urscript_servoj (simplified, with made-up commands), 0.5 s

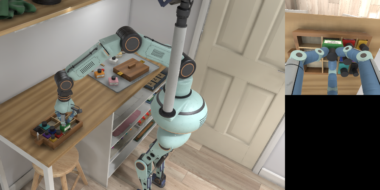R joints -58 54 70 -4 53 -5, 329 544 104, 1 2 -100, 42 91 2, 16, tips 0 -17 145, 13 8 144, -14 8 144. Torso joints 321. Base. Camera -463 1268 1115, 37 -71 -60, -83 -54 13
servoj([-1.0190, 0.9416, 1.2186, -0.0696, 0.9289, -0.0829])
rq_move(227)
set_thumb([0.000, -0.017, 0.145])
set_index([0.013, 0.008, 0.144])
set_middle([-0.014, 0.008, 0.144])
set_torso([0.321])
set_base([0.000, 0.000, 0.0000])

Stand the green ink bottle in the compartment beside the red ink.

servoj([-1.0232, 0.9883, 1.1477, -0.0888, 1.0014, -0.0607])
rq_move(253)
set_thumb([0.000, -0.002, 0.136])
set_index([-0.003, -0.003, 0.134])
set_middle([0.004, -0.003, 0.133])
